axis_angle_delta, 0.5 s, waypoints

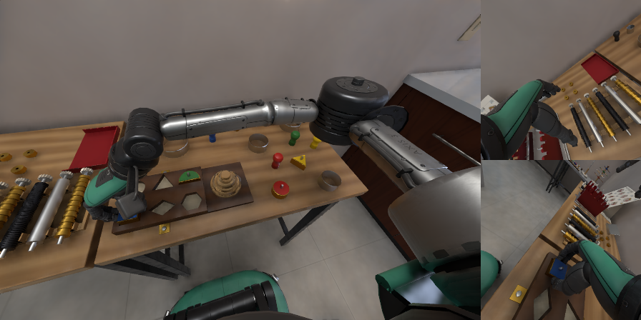R 365 162 35, 0 0 -100, -1 100 0, 36, tips 15 23 124, 24 73 125, 7 73 125, -10 43 56, -22 42 51. L 417 473 228, 0 0 -100, -100 0 0, 96, tips 15 12 123, 21 -106 124, 4 -106 125, -13 -107 122, -28 -104 102. Base. Camera 170 -23 398, 60 -21 -77, -26 -96 6

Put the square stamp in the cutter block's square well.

right position: 0.0 0.0 0.0; gripper: 3.9; thumb: 0.0 -0.2 0.0; index: 0.0 0.1 0.0; middle: 0.0 0.1 0.0; ring: 0.0 0.0 0.0; little: 0.1 -0.1 0.1
left position: 0.0 0.0 0.0
base: 0.0 0.0 0.0
